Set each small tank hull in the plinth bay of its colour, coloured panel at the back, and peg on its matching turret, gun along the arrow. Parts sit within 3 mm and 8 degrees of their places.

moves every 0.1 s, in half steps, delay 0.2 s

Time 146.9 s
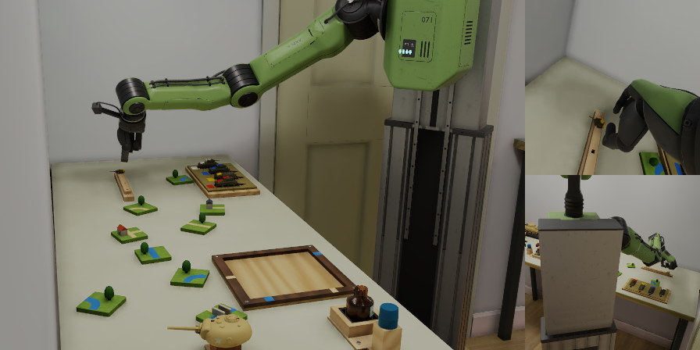C516 R413605644491599506488493599011t518529607i517566608m506543574r490540566e488555649

hold
R496504502499502501500
R492508503496506502500
R487518502493508504500
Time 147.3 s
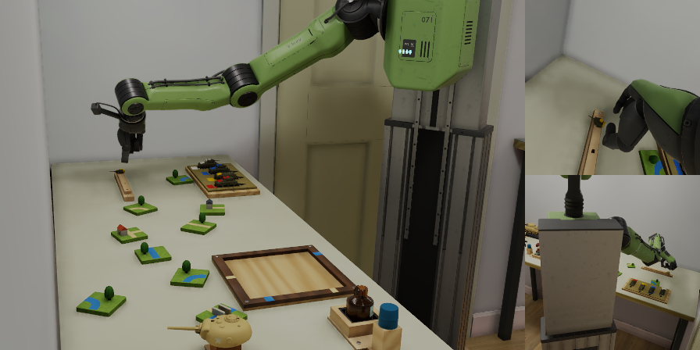C516 R413605644492600505489494599011t518529607i517566608m506543574r490540566e487555649

R484524502492506506500
R487526502493504504500
R493524502496502504500
R497518500
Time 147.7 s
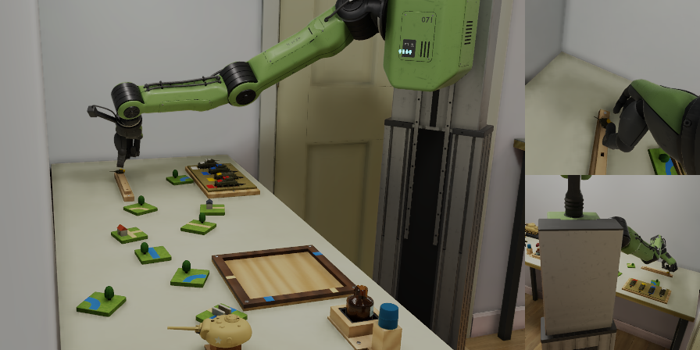C516 R410609645489599501494498600011t518529607i517566608m506543574r490540566e486554646

R500514500500498503500
R500512500500498503500
R500510500
R500506500
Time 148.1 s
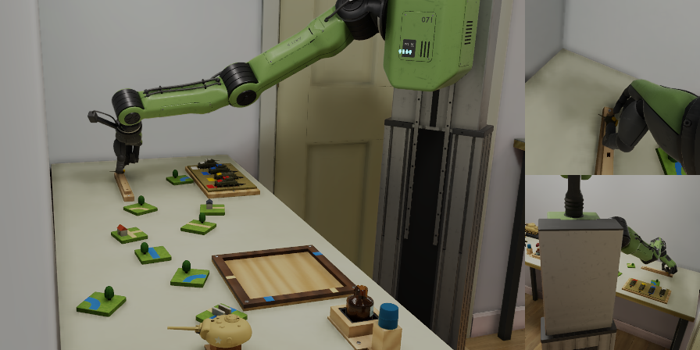C516 R410613645487599500494500600011t518529607i517566608m506543574r490540566e487554645

hold
hold
Rt500504500i501496500
Rt500505500i501495500
R500502500500500500500
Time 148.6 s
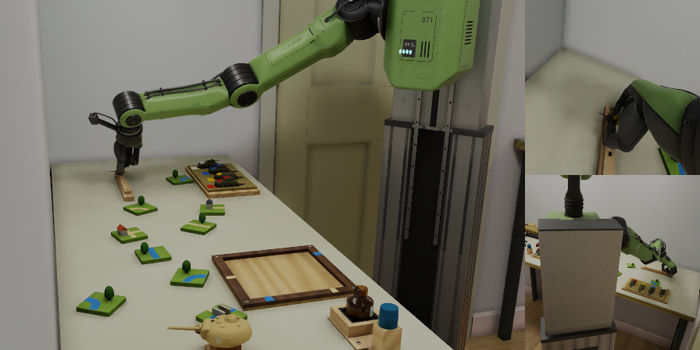C516 R410614645486599499494500600011t518529607i517566608m506543574r490540566e487555645

Rt500498500i500495500
R500502503t500498500i500499500
Rt500501499i500497499m500500499r500500498
Rt500505498i500497498m500500497r500500497
